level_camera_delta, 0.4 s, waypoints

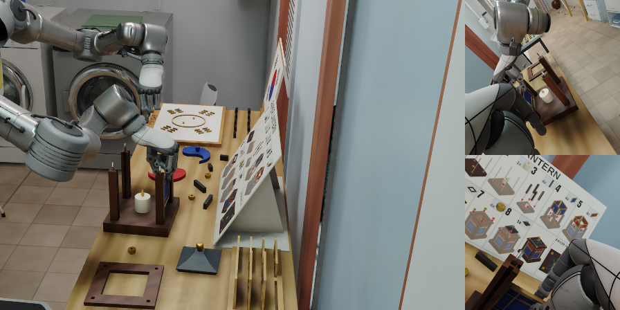R -142 709 1415, 9 100 0, 98 -9 -18, 0, tips 16 35 134, 18 54 135, 7 48 68, -11 46 60. L -224 640 1672, 0 100 0, -9 0 100, 17, tips 15 -27 134, 16 -75 136, 7 -46 80, -11 -44 71. Base. Camera 842, 2 41 91, 100 -4 0

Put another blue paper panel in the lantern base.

R523438468500499501511t499496500i499513500m500499510r500497510 L500500500500500500501t500500500i500500500m500500500r500500499 B500500500
